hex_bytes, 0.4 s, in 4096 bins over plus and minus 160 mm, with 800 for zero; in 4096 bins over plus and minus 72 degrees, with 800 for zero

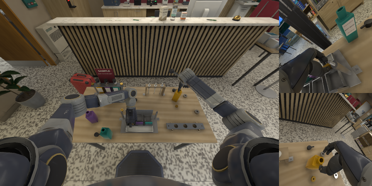R 330 559 485, 0 100 0, 71 0 71, 49, tips 15 15 124, 24 79 125, 6 79 126, -10 40 66, -21 40 60. L -70 677 251, 2 100 -3, -1 3 100, 5, tips 15 -37 125, 24 -57 126, 6 -57 125, -10 -43 56, -22 -42 51. Base. Head 0 52. Camera 725, 0 79 61, 100 0 0

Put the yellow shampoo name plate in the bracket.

8008008008008008007E68008008008008008008008008008008008008008008008067FE7ED800800800EF47E68C8847811789827808780832800800800800800800800800800800800
